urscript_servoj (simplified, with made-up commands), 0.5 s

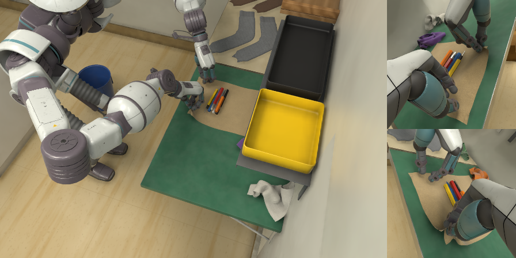R joints 139 43 -110 128 56 -48 58, 634 7 836, 4 4 -100, 74 67 5, 0, tips 18 51 154, 30 61 154, 4 59 153. L joints 124 67 -92 128 72 -50 24, 639 166 841, 3 -3 -100, -73 68 -4, 12, tips 21 -42 153, 30 -74 155, 6 -74 155. Torso joints 285. Base. Camera 931 -805 1918, -19 53 -83, 95 32 -1
right: servoj([2.4264, 0.7504, -1.9267, 2.2261, 0.9852, -0.8421, 1.0138])
right: rq_move(255)
right: set_thumb([0.018, 0.051, 0.154])
right: set_index([0.030, 0.061, 0.154])
right: set_middle([0.004, 0.059, 0.153])
left: servoj([2.1642, 1.1631, -1.6144, 2.2323, 1.2549, -0.8784, 0.4193])
left: rq_move(229)
left: set_thumb([0.021, -0.042, 0.153])
left: set_index([0.030, -0.074, 0.155])
left: set_middle([0.006, -0.074, 0.155])
set_torso([0.285])
set_base([0.000, 0.000, 0.0000])

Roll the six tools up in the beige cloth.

right: servoj([2.4288, 0.7469, -1.9437, 2.2256, 0.9680, -0.8317, 1.0278])
right: set_thumb([0.026, 0.088, 0.135])
right: set_index([0.028, 0.037, 0.142])
right: set_middle([0.007, 0.049, 0.147])
left: servoj([2.1611, 1.1320, -1.6151, 2.2142, 1.2619, -0.8907, 0.4192])
left: rq_move(212)
left: set_thumb([0.021, -0.036, 0.153])
left: set_index([0.029, -0.079, 0.155])
left: set_middle([0.006, -0.079, 0.155])
set_base([0.000, 0.000, 0.0002])
